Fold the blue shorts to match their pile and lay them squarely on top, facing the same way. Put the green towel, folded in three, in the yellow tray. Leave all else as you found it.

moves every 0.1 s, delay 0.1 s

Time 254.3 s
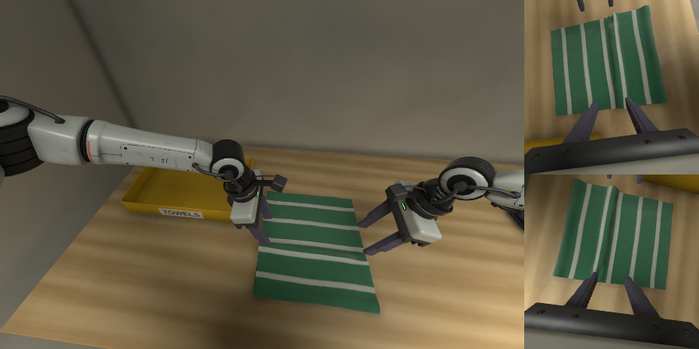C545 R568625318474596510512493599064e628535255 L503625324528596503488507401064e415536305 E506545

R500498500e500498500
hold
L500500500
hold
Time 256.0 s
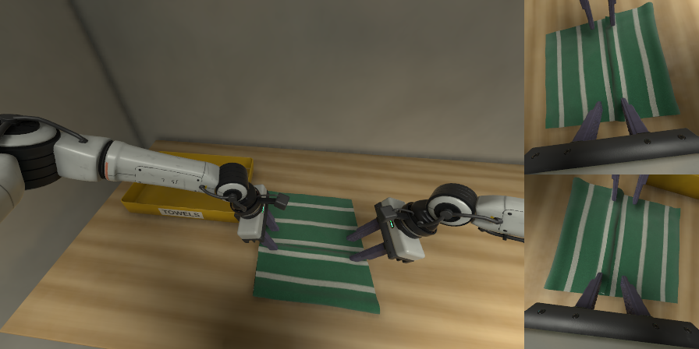C545 R561636315467594514512490599044e628540255 L509636323535594505488510401044e418543306 E506545

R500504501 L500504501
hold
hold
hold
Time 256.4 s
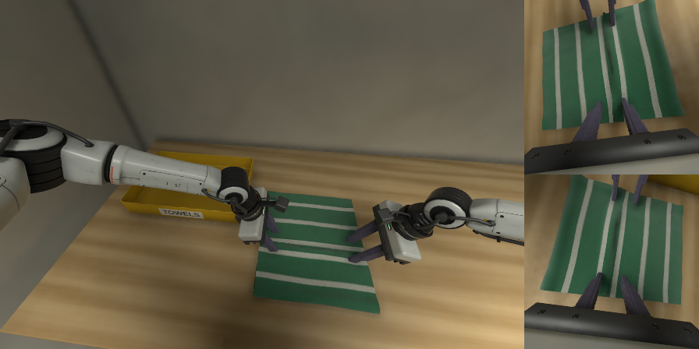C545 R562638316467594514512490599044e628541256 L509638323535594505488510401044e418544306 E506545

R500501502 L500501502
R500501504 L500500503
R501500506 L501500504
R501500507 L501500506
R501500507 L501500506
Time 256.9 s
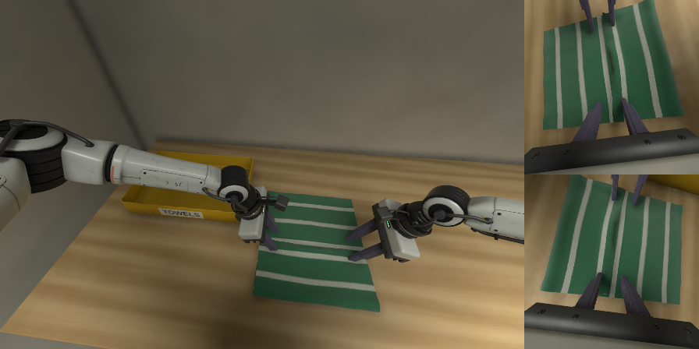C545 R562638317467594514512490599044e627541257 L509638324535594505488510401044e419544306 E506545

R501499507 L501499506
R500498506 L501498506e502496501
R500496505 L500496505
R501496505 L500496504
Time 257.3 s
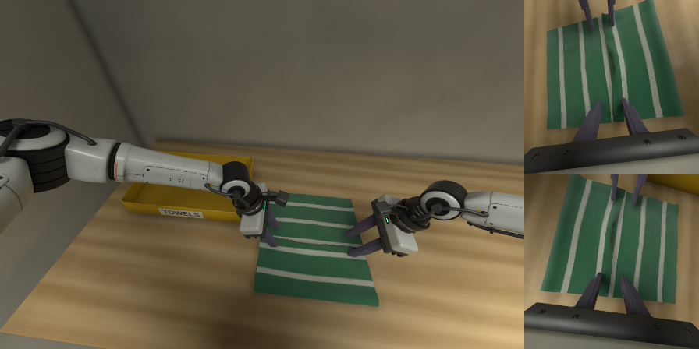C545 R562637320467594514512490599044e626541258 L510637327535594505488510401044e419544306 E506545

R501497503 L501497503
L501498502
hold
hold
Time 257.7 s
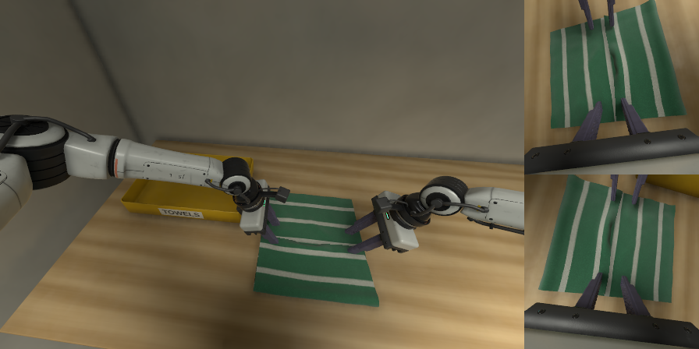C545 R562636321467594514512490599044e626541258 L510636328535594505488510401044e420543306 E506545

hold
R501495505e498494504 L499496504499499499500
R503490511499500501503e496494507 L498491510499499498503
R505485517497500501500 L497486517498499498500
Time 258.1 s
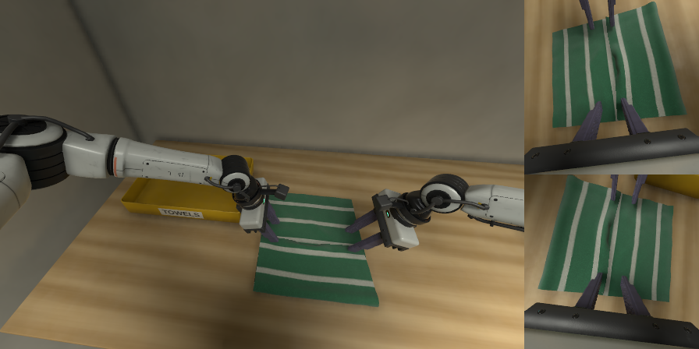C545 R563635323467593514512490599044e626540259 L509635329536593505489510401044e419543306 E506545

R508484521497500500504 L498484521497498499500
R508488524497500500500 L498487523497498499500
R508493525497500500500 L498492524497498498500
R507497526497500500500 L498498525497498498500
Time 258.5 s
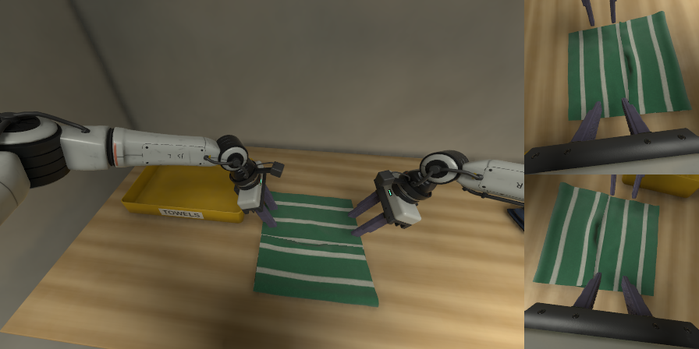C545 R566630331467594510512494599048e623539264 L509629337537593503491506401047e419542306 E506545

R507500526497500500500 L499500526497498499500
R507501526497500501500 L500501527497497499500
R508501527497501501500 L499502529497497499500
R508503529496501500500 L499503530497498499500
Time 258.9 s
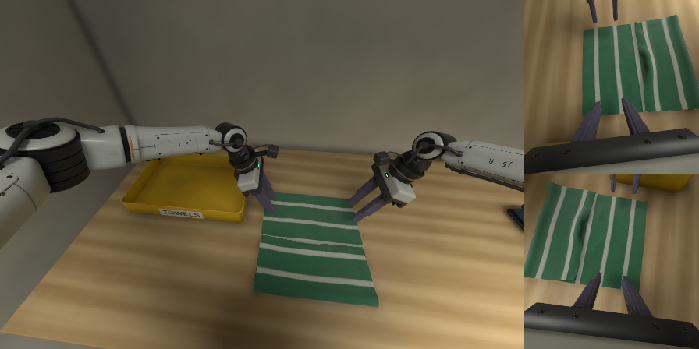C545 R569629344465594504512500599048e616541272 L508629351540592499495501400047e423546307 E506545

R508504529497500499500 L500503530498498499500
R506504523498500500500 L500504524499498499500
R505503517499500500500 L500504518499498500500
R503502509 L501502510
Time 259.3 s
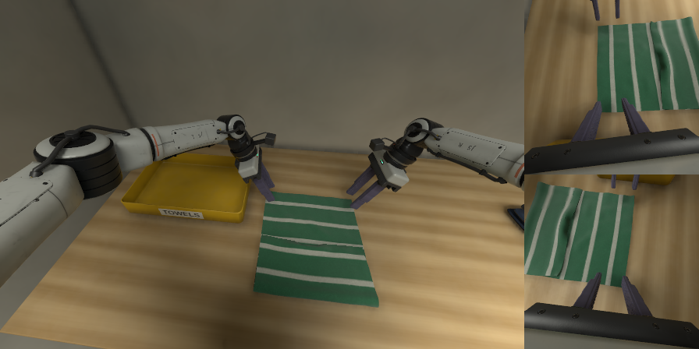C545 R572630354464593499512505599048e604546282 L508631362541591496498497400047e433550308 E506545

hold
hold
hold
R501502502 L499502502
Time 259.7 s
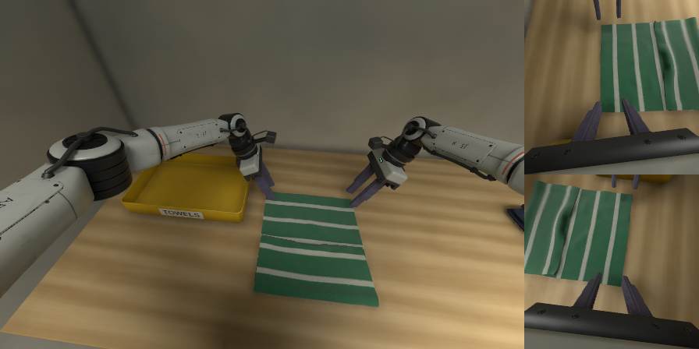C545 R572631356465594499512505599048e601547284 L508631364541591496499496400047e437551308 E506545

R501505503 L499505504
R500508504 L500508505
R501511504 L500510506
R500512503499501499500 L500511504
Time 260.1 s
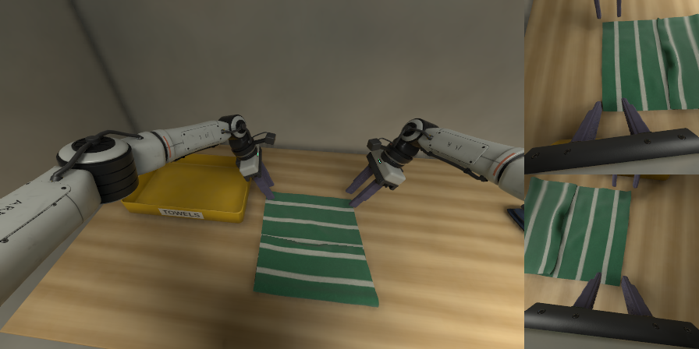C545 R573633357465594500512505599048e599548285 L508633365541591496499496400047e439552307 E506545

R500511502 L500511502501500500500
R500509501500500500500 L500508502
R501507501 L500506501
hold
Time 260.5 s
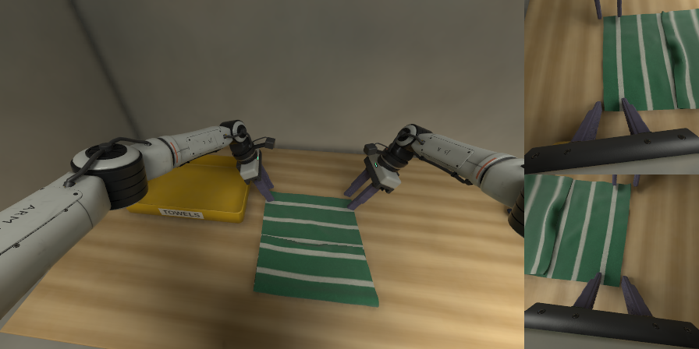C545 R573638358465594499513506599048e594552287 L508638366541591497498497400047e443555307 E506545

L500501500
hold
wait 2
R500501500 L500501500
R500502500 L500502500
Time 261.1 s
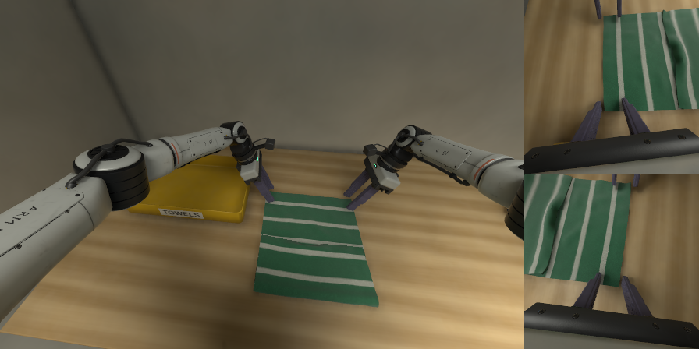C545 R573638358466594499512506599048e594552287 L508638366541591497498497400047e443555307 E506545

R499503500 L500503499
R500503500 L500503500
R500502499 L500502500
R500502499 L501502500
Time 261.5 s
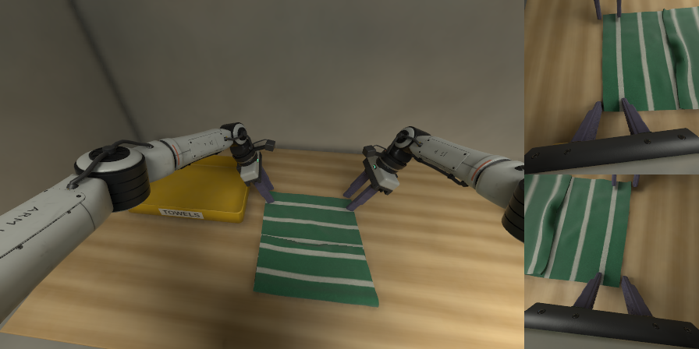C545 R573639358466594499512506599048e593553287 L508639366541591497498497400047e443556306 E506545

R500502500 L500502500499499500500
R500503500 L500503499
R500503500 L501503499500500500500
R500502500501499500500 L501503500
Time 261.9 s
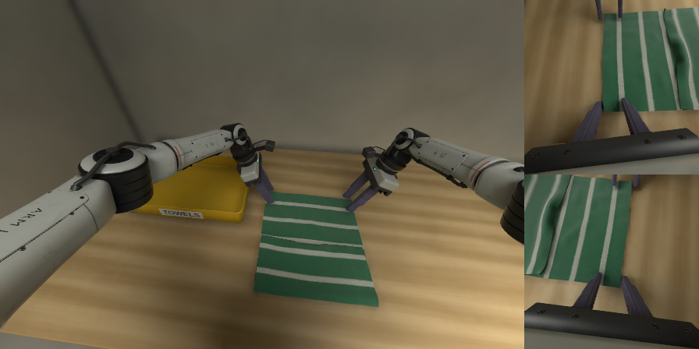C545 R573640358465594499512506599048e593553287 L508640366541591496499496400047e444557306 E506545

R500500500500500500500 L500500500
hold
hold
hold
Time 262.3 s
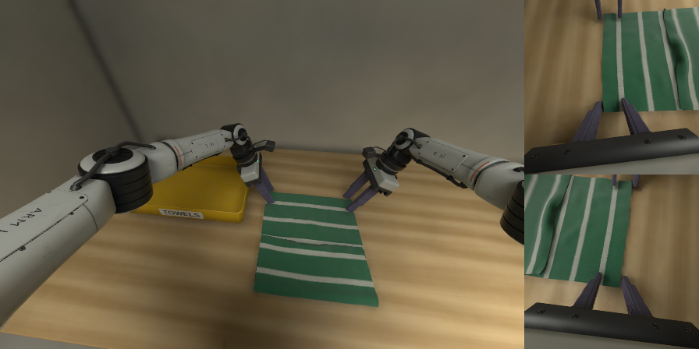C545 R573640358465594499513506599048e593553287 L508640366541591496499496400047e444557306 E506545

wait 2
L500501500
R500501500500499500500
R500502500 L501502500
R499502500
R499502500500500499494 L501502500500500500496
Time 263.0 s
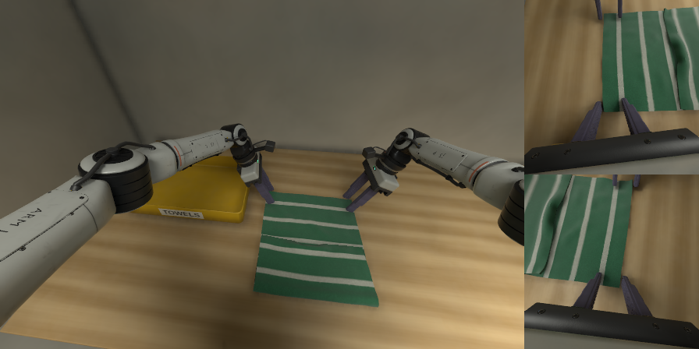C545 R573640358465594499512506599048e593554287 L508640366541591496499497400047e445557306 E506545

R499503499 L501503499
R499503498500500500490 L501503498499500500492
R499502497499500501490 L500503497
R499502497499500501493 L500503496499500500490
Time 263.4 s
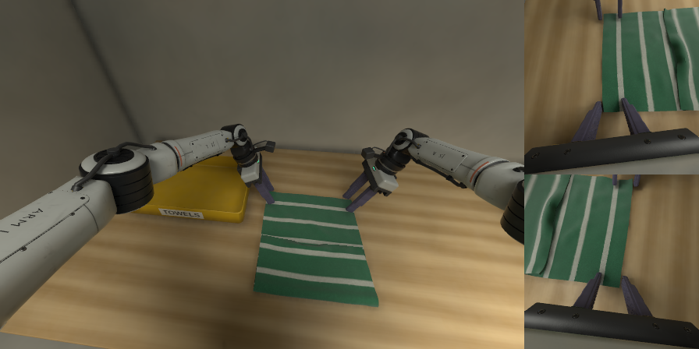C545 R573640358466594499512505599048e594553287 L508640366541591496499496400047e445557306 E506545

R499503497499500500500 L500503498500500500494
R500503497499500500490 L500503497500500501490
R500503496499500500490 L500503497499500501496
R500503497499500500497 L500503498499500500497
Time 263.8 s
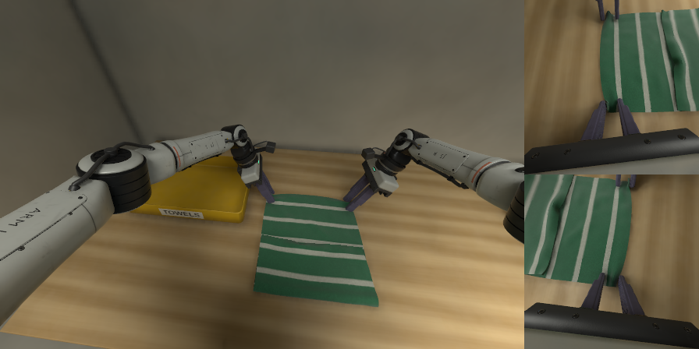C545 R572640357466594498512507599032e594553287 L508640365541591495499495400027e443557307 E506545

R500503497 L500503497
R499503497499500500492 L500503496499500500490
R499503496 L500503496499500500490
R499503496499500500490 L500503496499500500490
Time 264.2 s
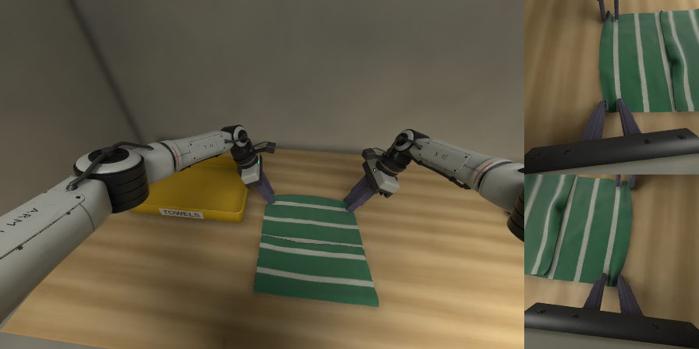C545 R572640356466594497512508599028e595553287 L508640364541591494499494400029e443557307 E506545

R500504496499500500490 L499503497499500501490
R500503495499500500491 L499503496499501501491
R500503497500500500495 L500503497500501500490
hold
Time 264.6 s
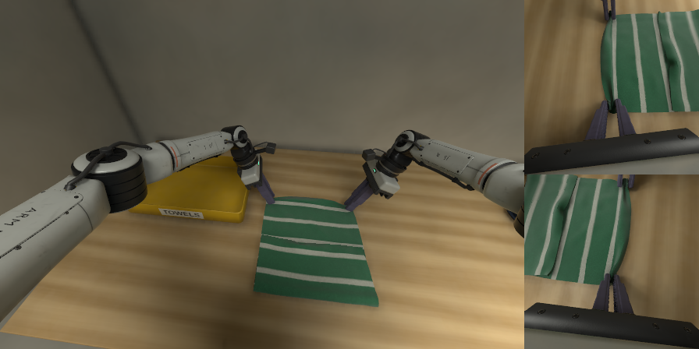C545 R572640354466594496512509599008e597552286 L508640362541591493499493400019e442557307 E506545

L499504501500499500495
L499504500500500501495
L499504501500500501500
R500504499500500500490
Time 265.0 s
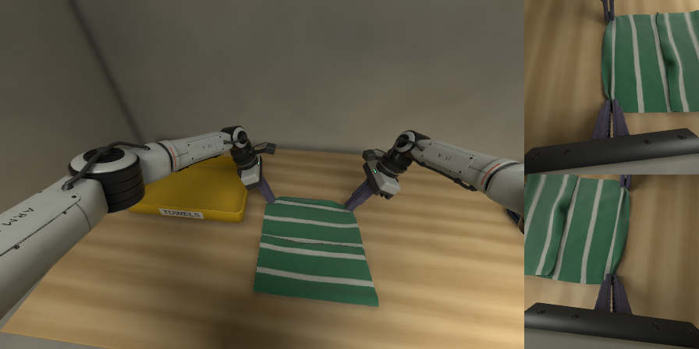C545 R572640354466594496512508599005e597552286 L508640362541591493499493400006e441557307 E506545

hold
L499504501500500500490
hold
hold
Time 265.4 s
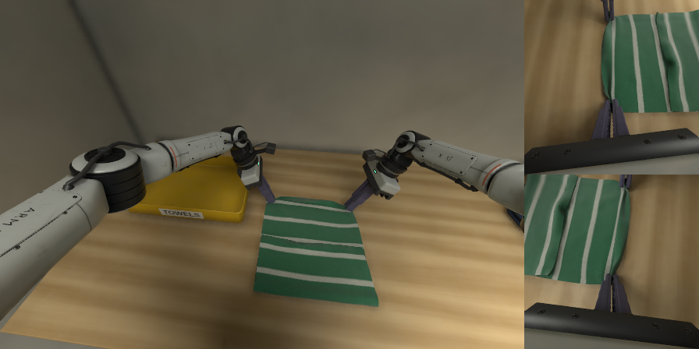C545 R572640354466594497512508599004e598552285 L508640362541591493499493400006e441557307 E506545

R500499499500500500500 L499500500502500501500
R500494497502500500500 L498495498503500501500
R500488495504500500500 L498488496503501501500
R500482493505500500500 L499482493504501501500
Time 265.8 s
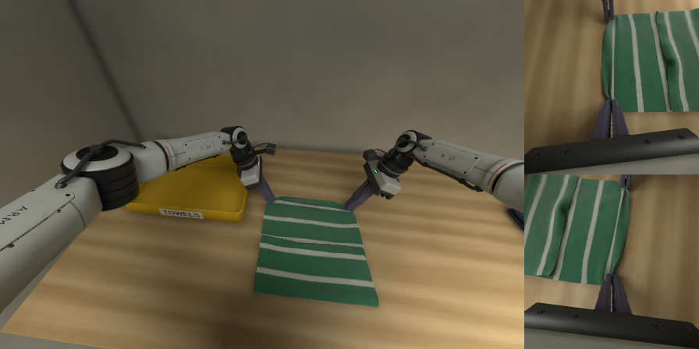C545 R572639353466594498512507599004e600551283 L508639361541591495499495400005e438555307 E506545

R499481491505500500500 L499481491505501500500
R498482490505500500500 L498483490504502500500
R498484488504500500500 L498484489504502500500
R499485487504500500500 L499485487504502500500
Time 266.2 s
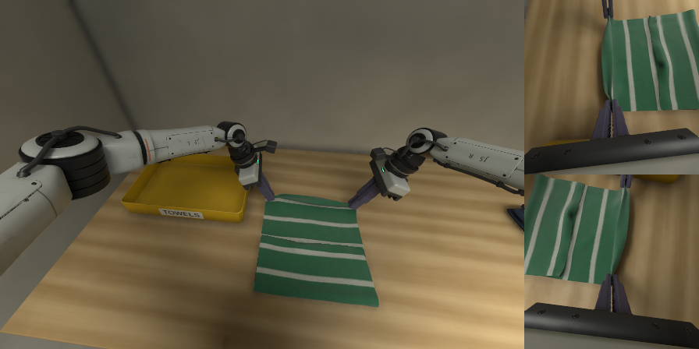C545 R572631349466594505512499599004e611544276 L508631357540592500497502400005e428549307 E506545

R499485485504500500500 L499486484504501500500
R498486484504500500500 L498486483504501500500
R497488483504500499500 L498488483504502499500
R497490483504499499500 L498490484504502499500
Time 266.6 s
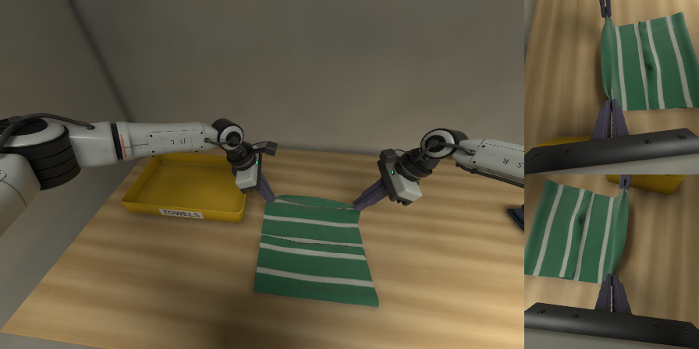C545 R571625344467594510512493599004e620540268 L507626352540592505495508400005e420543306 E506545

R498491483504499500500 L498492483504502500500
R498492482505500500500 L498492482504501500500
R498493481505500500500 L498493481505501500500
R498494481504500500500 L498493481505502500500
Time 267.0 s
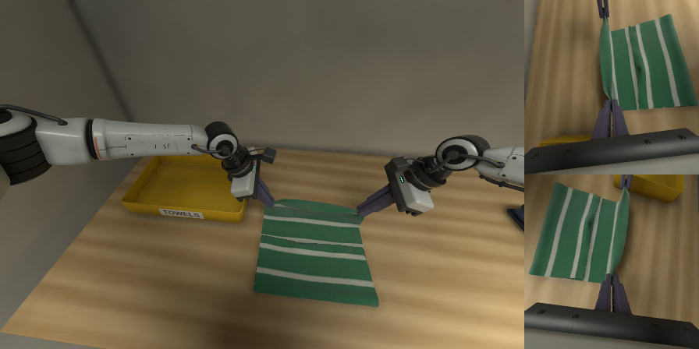C545 R570621336468593517512487598004e626537259 L506621344541591510493514401005e413539305 E506545

R498495481504500499500 L498495481504502500500
R498496481505500499500e508494480 L498496481504501499500e490493497
R498497480505500500500e509496479 L498497481505501499500e491493496
R498498480504500500500 L498498481505502500500
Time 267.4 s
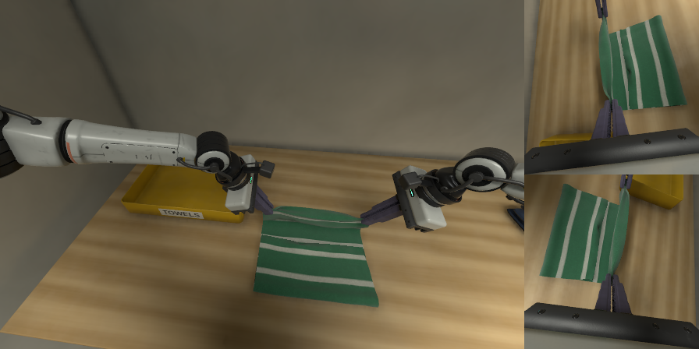C545 R569618326469592525512478597004e631536250 L505619335542589517491522403005e408536303 E506545

R498501481504500499500 L497501481504502500500
R498503481505500499500 L497503481504502500500
R497504480505500500500 L497505480505502500500
R498505480504500500500 L498506481505502499500
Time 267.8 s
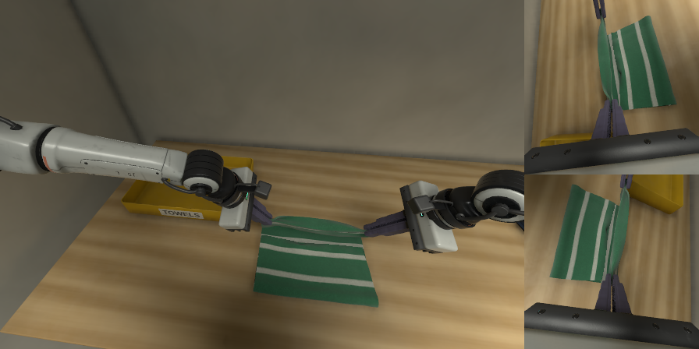C545 R568618318470590531512471595004e634536241 L504619326543588522489529405005e405536301 E506545

R498507481504500499500 L498507482505502499500
R498508482505500499500 L497508482504501500500
R498508482505500500500 L498508482504501500500e496510498
R498509482504500500500 L498509482505502499500e497511497
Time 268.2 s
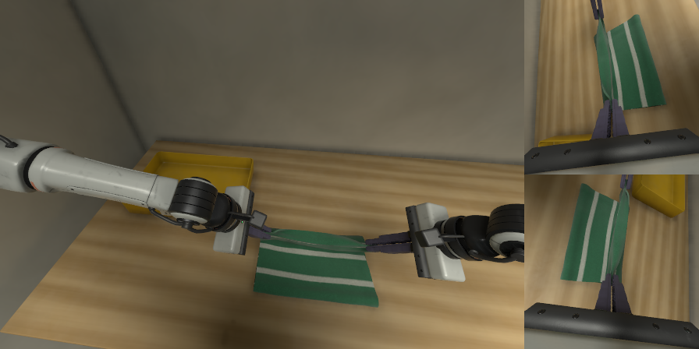C545 R567621309470588537511464593004e636538232 L503621318544586527487536408005e402540299 E506545

R498509483504500499500 L498510482504502499500
R497510483503500499500 L498510483503501500500
R498512483503500500500 L498512484503501500500
R498513483503499500500 L498513484504501499500
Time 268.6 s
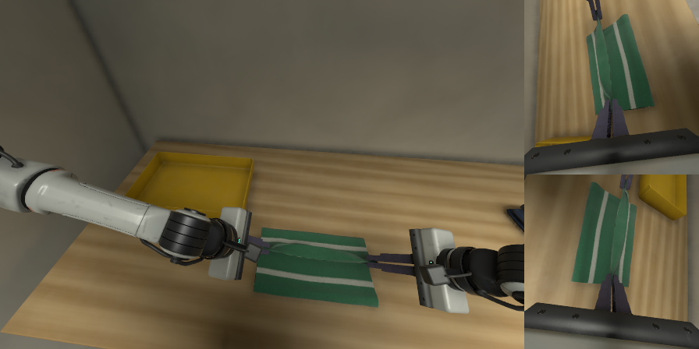C545 R566625302471586543511459590004e637539226 L502626310545584531485542410005e401546298 E506545

R498514484503500500500 L498514485
R498514487502500500500 L498514487502500500500
R499512490 L499513491
R500509493 L499510494
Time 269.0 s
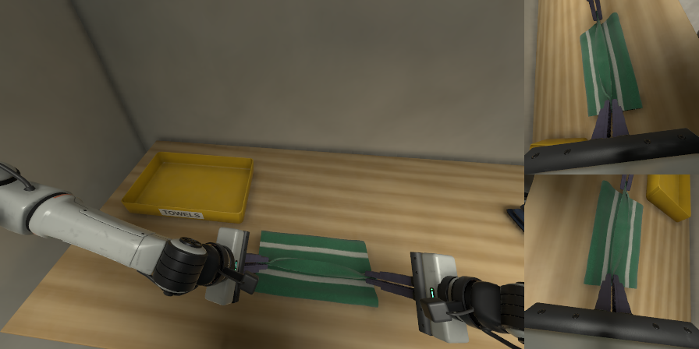C545 R565631295471584546511455589004e637541222 L501632304546582534485545412005e400554296 E506545

R500505496 L500505497
R500502499
L500500500
hold
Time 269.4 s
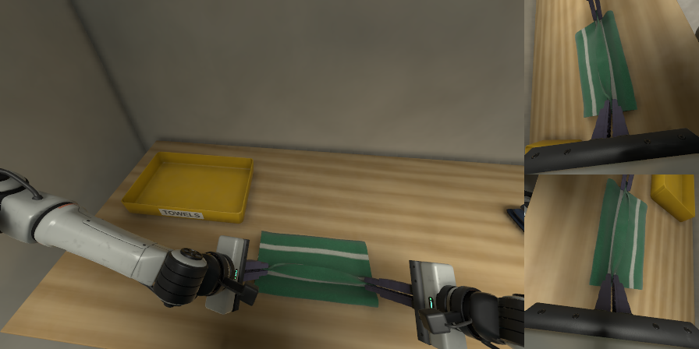C545 R565634293471584546511455589004e637541222 L501635302546582534485545412005e400556296 E506545

hold
R501500500 L499500500500501500500
R502500500 L498499499
R503500499500500499500 L497499499
L497499499499500500500e497496500
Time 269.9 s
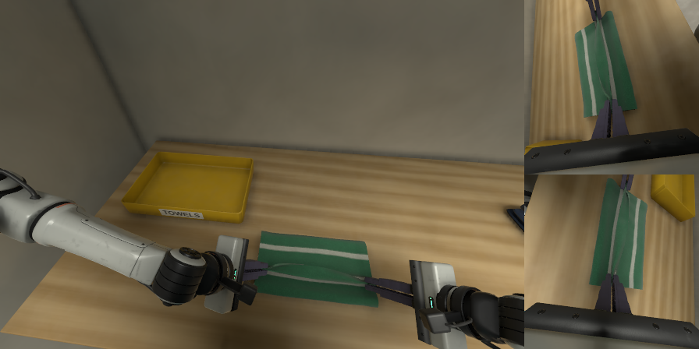C545 R565634293471584546511455589004e637541222 L501634302546582534484545412005e400556295 E506545

R503500500 Le497494501
R503500500 L498499500499500500500
L498499500
L498500500
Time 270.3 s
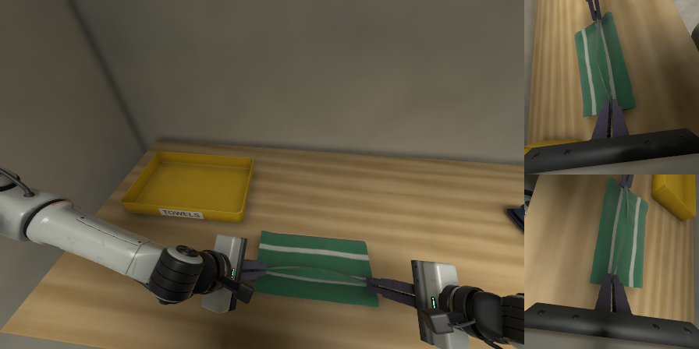C545 R565634292471584545510456589004e637541221 L500634301547582532484544412005e399554295 E506545

hold
hold
R502501498497501500521 L500500498498500500520
R501501495493501500528 L501500496494499501527
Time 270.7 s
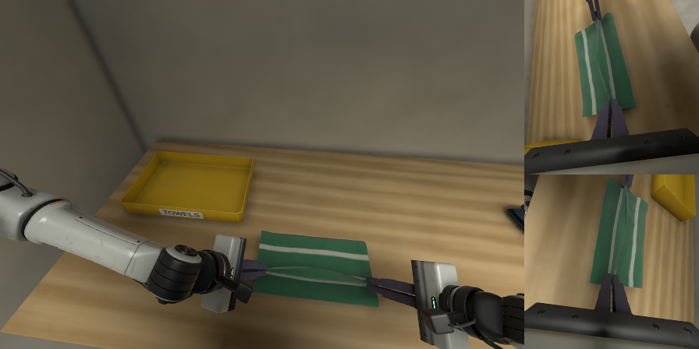C545 R565634292471584545511456589004e637541221 L500634301547582532484543411005e399554295 E506545

R499501495490500500500 L501501496491499502500
R497502495487500501534 L502502495488499503533
R495502494486500502500 L503502493486499503500e510483510
R495501493486500501500 L504501492486499502500e510486508
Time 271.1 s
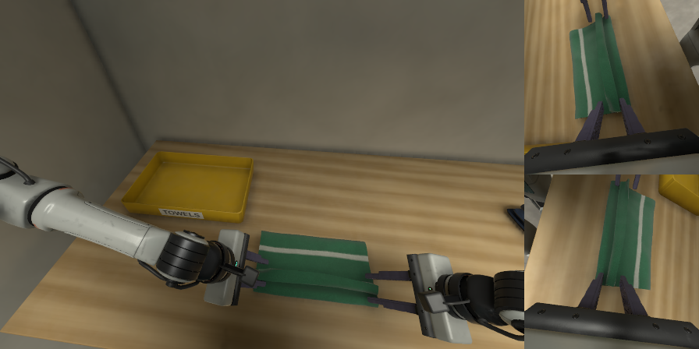C545 R565634290470589533511469594038e637541224 L501634299545587522485531406038e401551297 E506545

R493500490487500501500 L505501489487498502500e510491507
R491500488488500502500e498497517 L505500486488498502500e510494506
R491501487489500501500 L505500484489498501500e508498504
R491500486491500501500 L505500484491498501503e507498504
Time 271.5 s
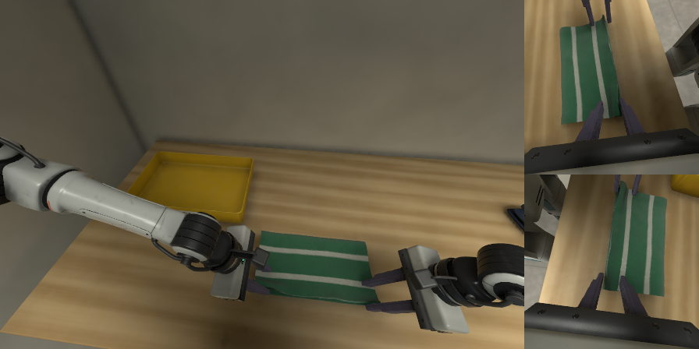C545 R561634286467594513512491599038e636540232 L503634293541591503487510401038e405546301 E506545

R491500484494500501500 L505501483494499501500
R492500484497500500503 L504500483497500500500
R493500487498500500500 L503499486498500500500
R495498491498500500510 L502498491498500500507
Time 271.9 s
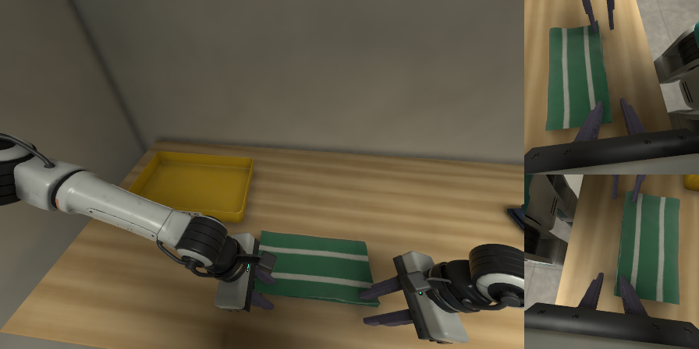C545 R558634279467594505512499599038e635540235 L505634286541591497488501401041e408546302 E506545

R499495496 L501495495
R502490500500500501510 L499491499500500500508
R503487501 L497487502
R504486501500500500500 L496485502
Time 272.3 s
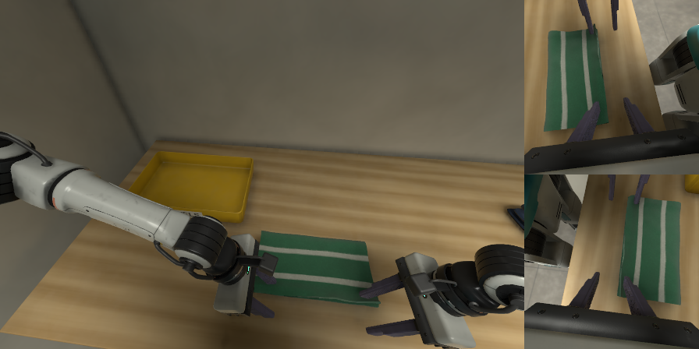C545 R558631277466594504513500599056e636540233 L505631285541591496488500401056e408546302 E506545

R504487502 L496487504
R504488504501500500504 L497489505501500500505
R504490507 L497490507
R505491508501500500500 L497490509501500500500
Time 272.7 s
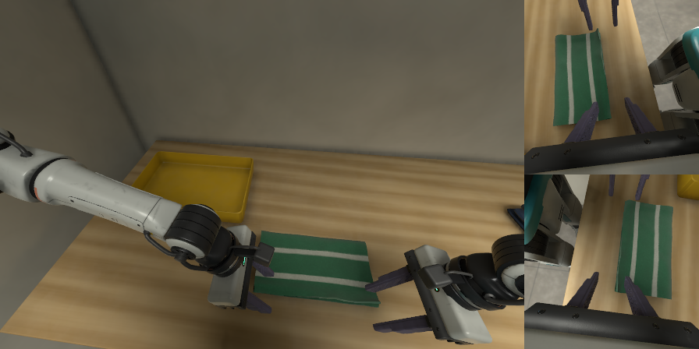C545 R559626279466594505512499599060e636538229 L503626286541591496488501401061e405542301 E506545

R505492511501500499500 L497491512501500500500
R505492512501500499504 L498492512502500500503e498491499
R504494510501500500500 L498495510e497493499
R504496507 L499497508e498494500
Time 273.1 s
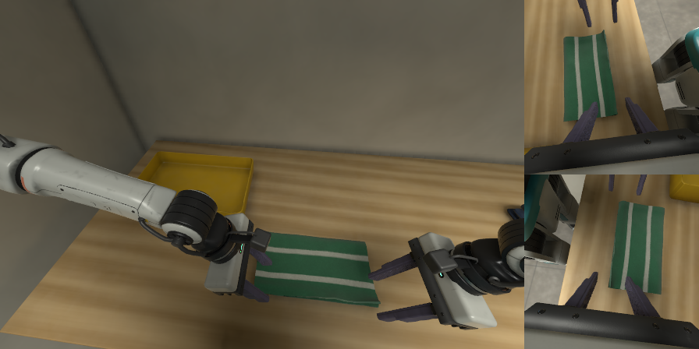C545 R561622283467594506512498599064e636538229 L502622291541591498488503401064e403538300 E506545

R502498504501500500500 L499498505e499498499
Le500498500
L500500500
hold
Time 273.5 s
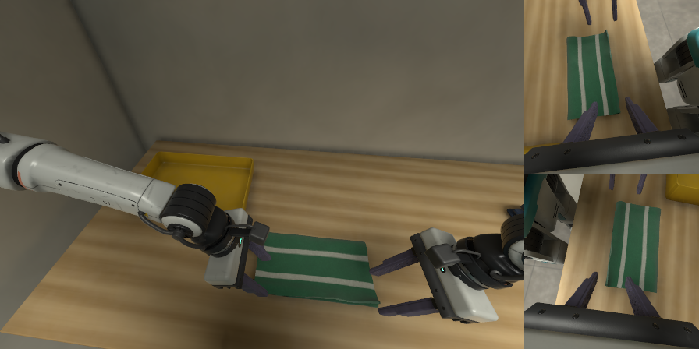C545 R562621285467594507512497599064e636537229 L502622293541591498489503401064e403537300 E506545

hold
R500503502501500500500 L500502501501501500500
R500506503502500500497 L501506501502501500497
R500510504502500501500 L501510502503500501500
R499512505503500501500 L501512502503500501500
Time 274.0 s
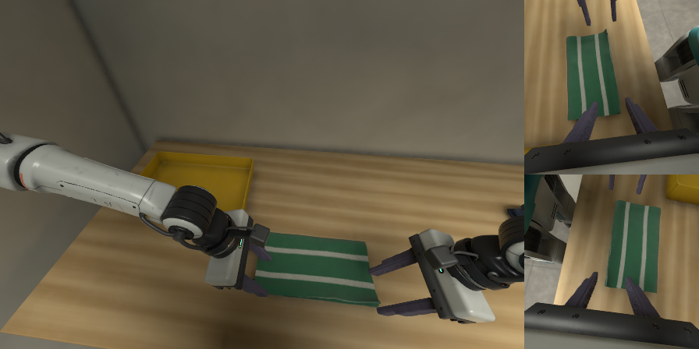C545 R562622285467594508512496599064e636538230 L502622293541591499488505401064e403537300 E506545

R499514505504499501500 L501513502503500501500
R500514504504499501500 L501514502504500501500
R500514503503500501500 L500514502504500501500
R500513502503500501500 L500514501503500500500
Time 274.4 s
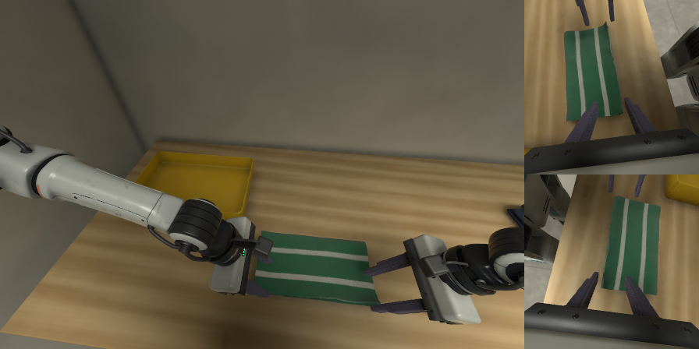C545 R562629287465593513511491599061e636539230 L502628294539592504487510401061e406541301 E506545

R500514501 L500514501
R500514500 L500513501
R500511500 L500511500
R500508500 L500508500
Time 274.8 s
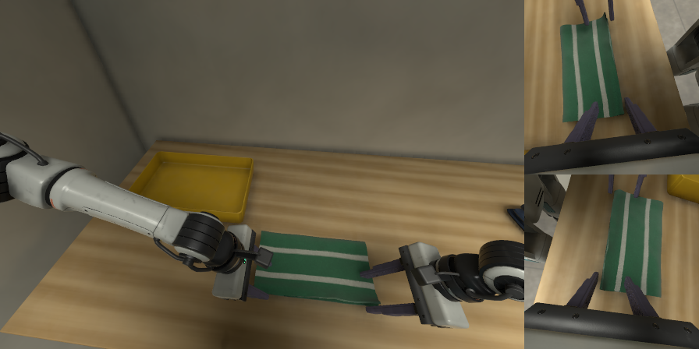C545 R562635288464592515511488599061e636541232 L502635295539592507487512402061e407546301 E506545

L500504500
hold
R500500500
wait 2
R500501500 L500501500
R500502500 L499503500
